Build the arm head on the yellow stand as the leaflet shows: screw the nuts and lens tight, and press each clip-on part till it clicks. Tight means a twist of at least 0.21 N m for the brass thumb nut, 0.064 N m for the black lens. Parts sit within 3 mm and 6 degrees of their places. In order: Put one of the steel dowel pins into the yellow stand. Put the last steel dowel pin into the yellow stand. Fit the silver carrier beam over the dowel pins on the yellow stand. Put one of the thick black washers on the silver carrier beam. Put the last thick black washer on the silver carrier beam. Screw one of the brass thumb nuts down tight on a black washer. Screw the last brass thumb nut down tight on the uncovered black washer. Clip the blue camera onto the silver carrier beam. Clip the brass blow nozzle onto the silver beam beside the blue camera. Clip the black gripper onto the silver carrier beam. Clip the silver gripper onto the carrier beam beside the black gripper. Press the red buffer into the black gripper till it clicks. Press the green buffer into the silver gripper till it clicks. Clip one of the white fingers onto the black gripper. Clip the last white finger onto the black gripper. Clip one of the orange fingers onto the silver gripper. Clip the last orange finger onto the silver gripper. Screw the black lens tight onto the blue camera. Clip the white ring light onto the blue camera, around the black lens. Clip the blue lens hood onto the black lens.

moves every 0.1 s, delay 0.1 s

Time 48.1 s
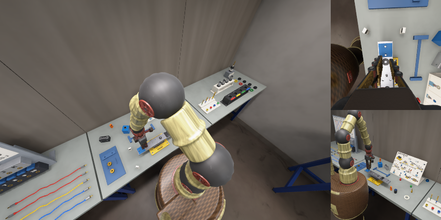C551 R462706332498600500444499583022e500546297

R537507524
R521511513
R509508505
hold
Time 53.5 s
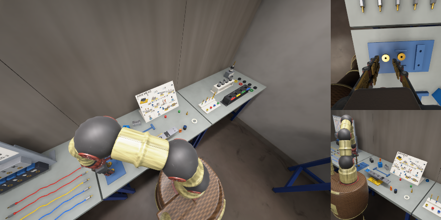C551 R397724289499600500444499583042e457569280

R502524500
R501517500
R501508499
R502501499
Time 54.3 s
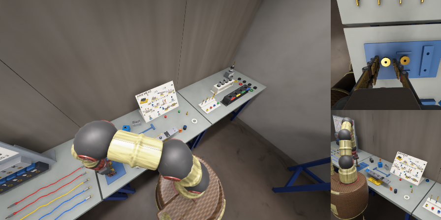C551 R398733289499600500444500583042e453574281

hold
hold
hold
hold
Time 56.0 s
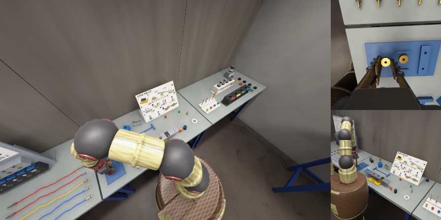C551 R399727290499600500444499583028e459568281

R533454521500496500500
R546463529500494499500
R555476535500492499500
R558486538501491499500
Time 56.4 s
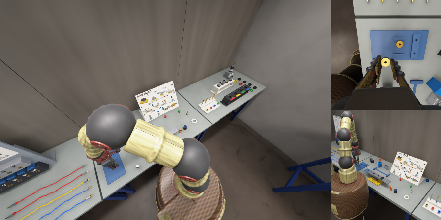C551 R413710300498600500439499579028e475554285

R560493538501490499500
R560495538501489498500
R561495539501488498500
R561495539501487499500
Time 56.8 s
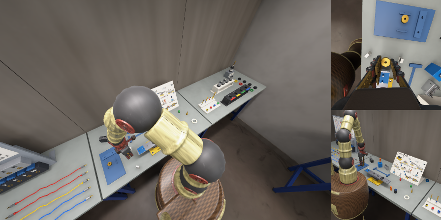C551 R437707316498600500428499569028e489549291

R562495539501488499500
R562495538501489498500
R561495538501489498500
R560496538501490498500
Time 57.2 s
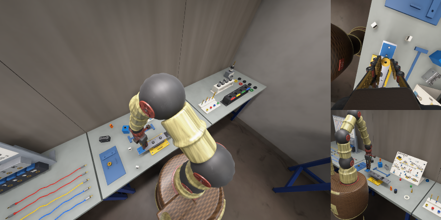C551 R459706330498600500418499557028e499546296

R557499537501491498500
R552502533501493499500
R538506523501495499500
R524508514
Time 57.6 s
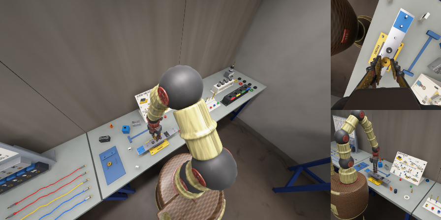C551 R483706347498600500411498546028e510546304

R511506506
hold
hold
hold
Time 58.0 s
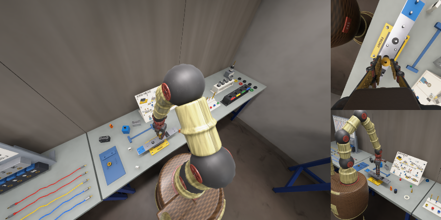C551 R487708349499600501410499544028e511547305

hold
R501500500
R501502500
R501504500
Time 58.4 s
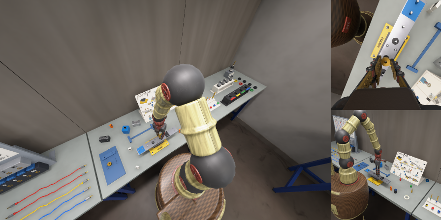C551 R487708350500600501410499544028e510547306

R501504500
R501503499
R501503499
R501504499
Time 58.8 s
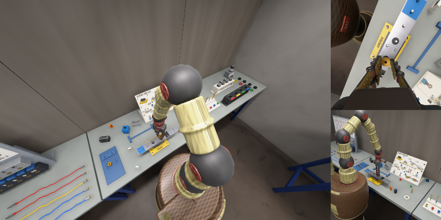C551 R487711350500600501410499544028e510548308

R501504499
hold
R501498499
hold
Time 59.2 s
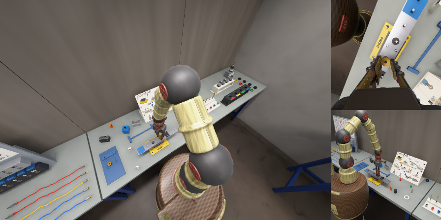C551 R487712350499600501410499544028e509549309

hold
hold
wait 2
R501498499500511500500
R501498499500525500500
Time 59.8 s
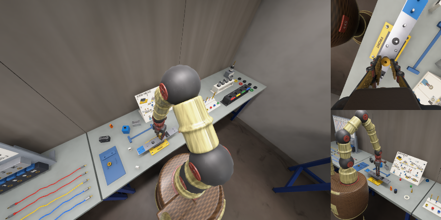C551 R487712349500600501411499546028e509549308

R501498499500540500500
R501498499500551500500
R501498499500556500500
R501498499500557500500
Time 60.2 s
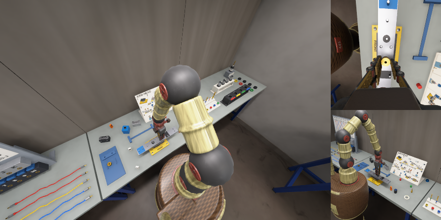C551 R487712349500600501455499589028e509549308

R501498499500557501500
R501498499500558501500
R501499500500558501500
R501499500500557500500
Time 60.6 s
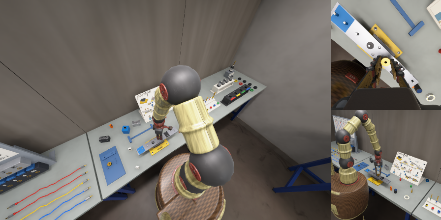C551 R487712349500600501536499593028e509549308

R500499500500557500500
R500499500500558501500
R500499500500558501500
R501499500500557501500
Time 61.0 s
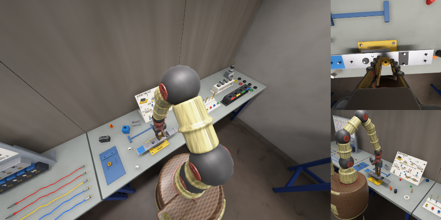C551 R487712349500600501589500545028e509549308

R501499500500557500500
R501499501500558500500
R501499501501558500500
R501499501501557500500
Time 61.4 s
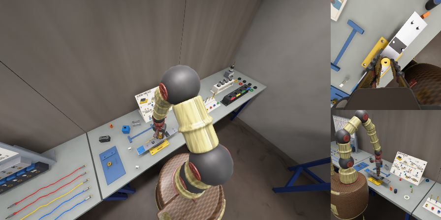C551 R487712350500600500589500454028e509549309

R501499501501557500500
R501499501500558501500
R502499501501558500500
R502499501501557500500
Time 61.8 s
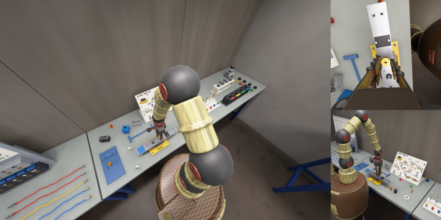C551 R487712350499600500525500403028e509549309

R502499500501557500500
R502499500500556500500
R502499500500546500500
R502499500500534500510
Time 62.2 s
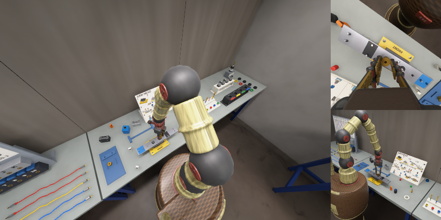C551 R487712350499600500447500415028e509549309

R502499500500521500509
R502499500500509500500
R502499500500493500500
R502499500500478500500
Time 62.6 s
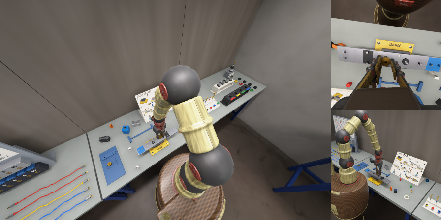C551 R487712350499600500428500431033e509549309

R501498499501461500500
R501498499501449500500
R501498499500444500500
R501499499500444500500
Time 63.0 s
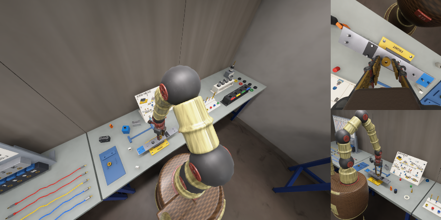C551 R487712350500600501479501402037e509549308

R501499500500444500500
R501499500500444500500
R501498500500444500500
R501498499500443500500
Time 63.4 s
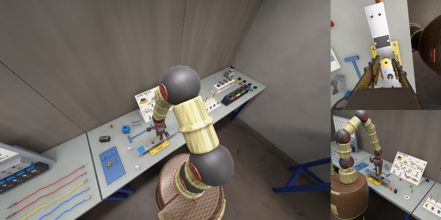C551 R487712350499600501558501418037e509549308

R501498499500443500500
R501499499500444500500
R501499500500444500500
R502499500500443500500
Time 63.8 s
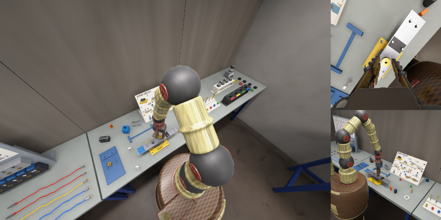C551 R487712350499600501597501477037e509549308

R502499500500443500500
R501499499500444500500
R501498499500444500500
R501498499500444500500
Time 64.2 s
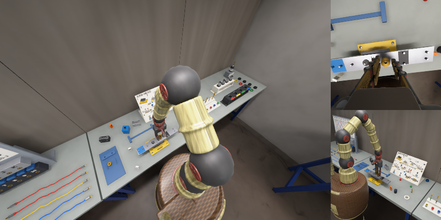C551 R487712349500600500576500564037e509549308

R501498500501443500500
R501499500501443500500
R501499500500444500500
R501499499500444500500
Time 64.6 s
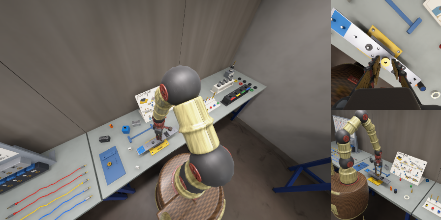C551 R487712350500600501504499600037e509549308

R501498500500444500500
R501499499500443500500
R501499499500443500500
R501499499500444500500
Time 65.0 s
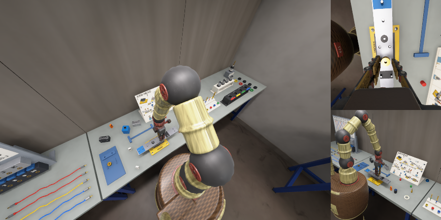C551 R487712350500600501437499578037e509549308

R501498500500444500500
R501498500500445500500
R501498500500455500500
R501499499500468500487
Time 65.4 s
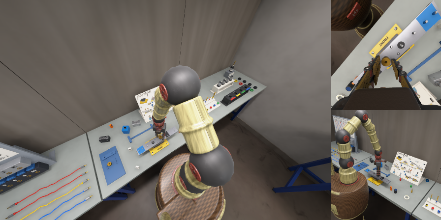C551 R487712350500600500400500498037e509549308

R501499499500482500500
hold
hold
hold
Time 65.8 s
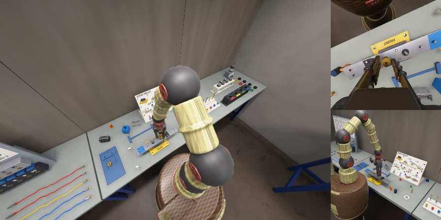C551 R487712349500600500403500476037e509549308

hold
hold
hold
hold
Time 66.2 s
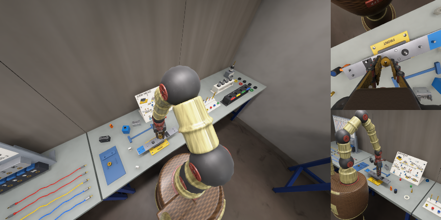C551 R487712349500600500403500476028e509549308

R502498500500500500494
hold
hold
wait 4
R502498500501513500500
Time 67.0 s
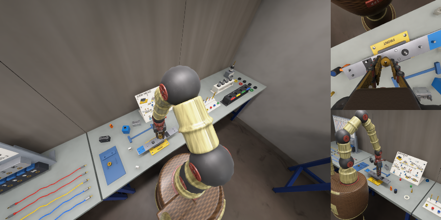C551 R487712349500600500403500476028e509549308

R502498500501527500500
R502498500500542500500
R502498500500554500500
R502498500500560500500
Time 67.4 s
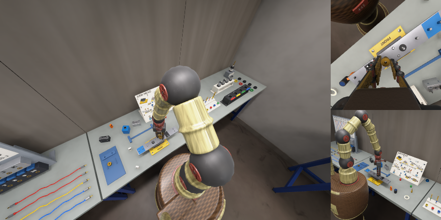C551 R487712350500600501402500521028e509549308

R502498500500561500500
R502499500500561501500
R502499499500561500500
R502499499500561500500
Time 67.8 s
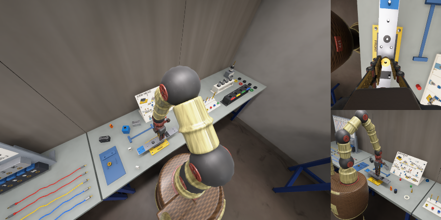C551 R487712350499600500454499589028e509550308

R502499499500560500500
R501499499500560500500
R501499499500561500500
R501499499500561500500
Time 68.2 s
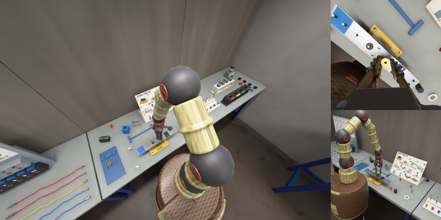C551 R487712350500600501540500592028e509550308

R501499499500560500500
R501499499500560500500
R501499500501561500500
R501499500501561500500
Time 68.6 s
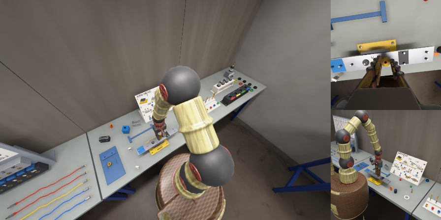C551 R487712349500600500596500527028e509550308

R501499500500560500500
R501499500500560500500
R501499500500560500500
R501499500501561500500
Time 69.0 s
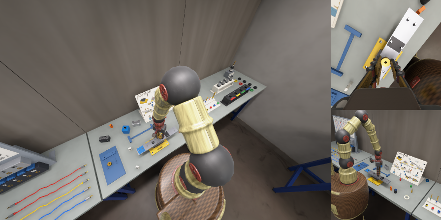C551 R487712350500600500588500452028e509550309

R501499500501561500500
R501499501501560500500
R501499501500560501500
R501499501501561501500
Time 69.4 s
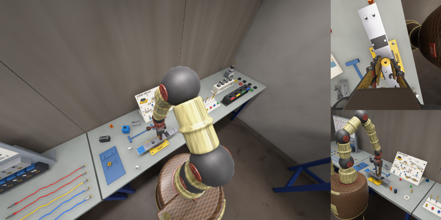C551 R487712350500600500508500400028e509550309

R501499501501559500500
R501499501500548500500
R502498501500535500510
R502498501501522500509
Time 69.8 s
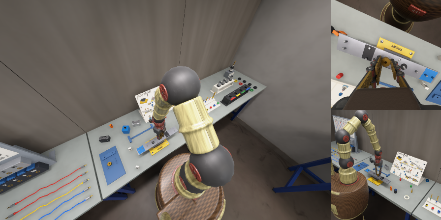C551 R487712350499600500437500423028e509550309

R502498500501510500500
R502498500500493500500
R502499499500477500500
R501499500500461500500
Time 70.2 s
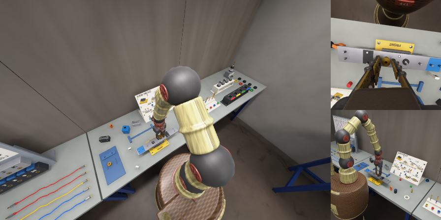C551 R487712350499600500433500426037e509550308

R501499499500450500500
R501498499500445500500
R501499499500444500500
R501499500500443500500
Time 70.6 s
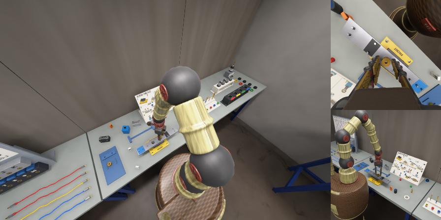C551 R487712349500600501499501400037e509550308

R501499500500443500500
R501498499500444500500
R501498499500444500500
R501498499500443500500
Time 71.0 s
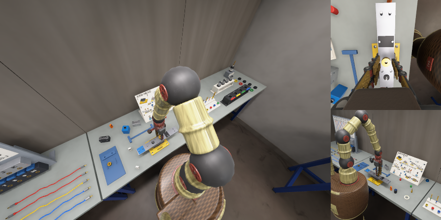C551 R487712349500600501566501425037e509550308

R501499500500443500500
R501499500500444500500
R501499500500444500500
R501499499500444500500
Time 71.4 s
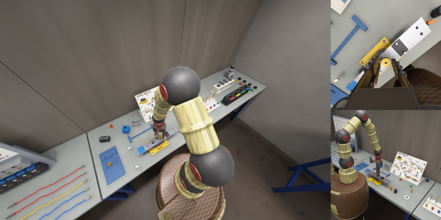C551 R487712350500600501600500508037e509550308

R502499499500443500500
R501498499500443500500
R501498500500444500500
R501499500500444500500
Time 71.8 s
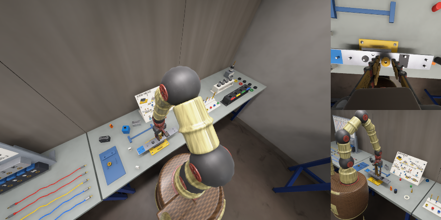C551 R487712349500600501562500579037e509550308

R501499500500444500500
R501499499500443500500
R501498499500443500500
R501498499500444500500
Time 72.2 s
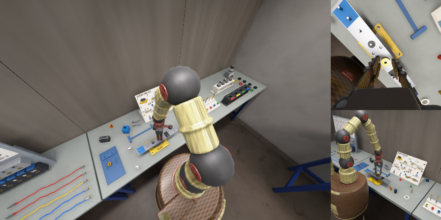C551 R487712350500600501494499600037e509550308

R501498500500444500500
R501499500500444500500
R501499500500443500500
R501499499500443500500
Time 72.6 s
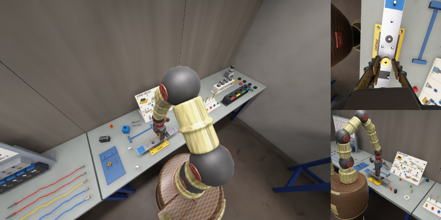C551 R487712350500600500417500555037e509550308

R501499499500446500500
R501499499500455501500
R501498500500467501487
R501498500500482500500
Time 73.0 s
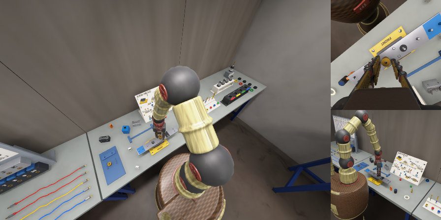C551 R487712349500600500401500486037e509550308

hold
hold
hold
hold
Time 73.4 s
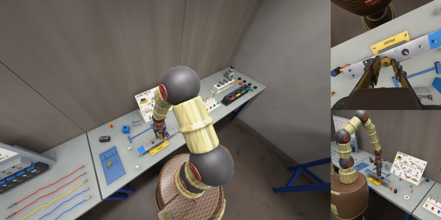C551 R487712350500600500403500476036e509550308

hold
hold
hold
R502499499500500500494
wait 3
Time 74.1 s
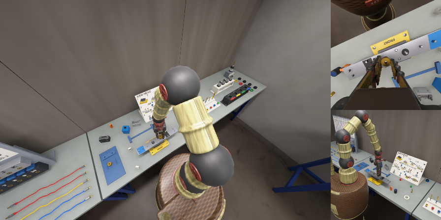C551 R487712350500600501403500476028e509550308

hold
hold
hold
R501499500500512500500
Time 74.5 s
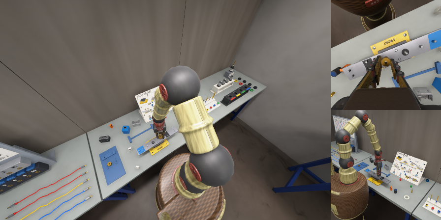C551 R487712350500600500403500477027e509550308

R501499500500527500500
R501499500500542500500
R501499500501553500500
R501499500501559500500
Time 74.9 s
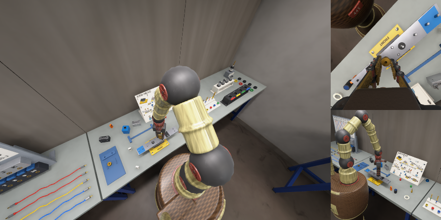C551 R487712350500600501405500532027e509550308

R501499500500560500500
R501499500500561501500
R501499500500561501500
R501499500500560500500
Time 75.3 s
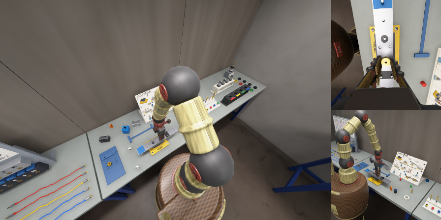C551 R487712350500600500465499594027e509550309

R501499500500560500500
R501499500500560500500
R501499500501561500500
R501499500501561500500
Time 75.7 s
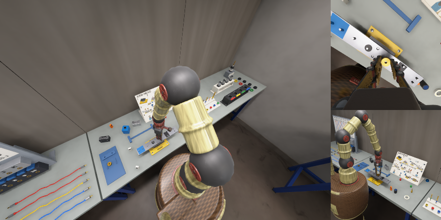C551 R487712350500600500540500592027e509550309

R501499500500560501500
R501499500500560501500
R501499500501560500500
R501499500501560500500
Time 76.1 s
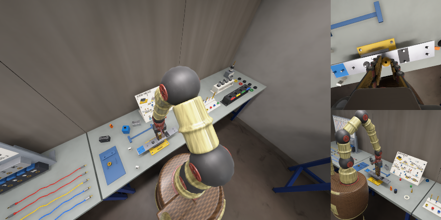C551 R487712350500600500596500527027e509550309

R501499500500561500500
R501499500500561500500
R501499500500560500500
R502499500501560500500
